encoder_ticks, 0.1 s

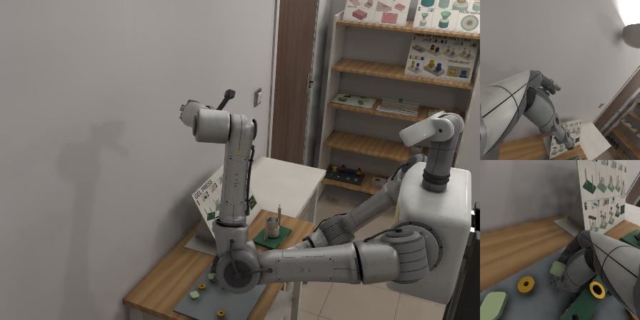R joints 37 10 -51 61 -10 -70 125, 748 -96 25, 36 24 -90, 54 -84 0, 18, tips 15 27 134, 16 75 135, 7 47 80, -11 43 71. L joints 71 35 3 105 74 -87 73, 651 111 767, -4 -89 -45, -98 13 -16, 104, tips 9 10 133, 25 -112 135, 7 -113 135, -11 -113 131. Torso joints 856. Base. Camera 101 1242 1252, 34 -83 -44, -92 -39 3
2466,2161,1473,2747,1937,1250,3470,18,15,27,134,16,75,135,7,47,80,-11,43,71,2857,2449,2081,3244,2894,1054,2884,104,9,10,133,25,-112,135,7,-113,135,-11,-113,131,856,0,0,2048

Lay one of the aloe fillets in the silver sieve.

2465,2161,1473,2747,1937,1251,3470,2,15,32,133,16,71,134,7,47,77,-11,43,68,2857,2449,2081,3243,2894,1054,2884,104,9,10,133,25,-112,135,7,-113,135,-11,-113,131,856,0,0,2048
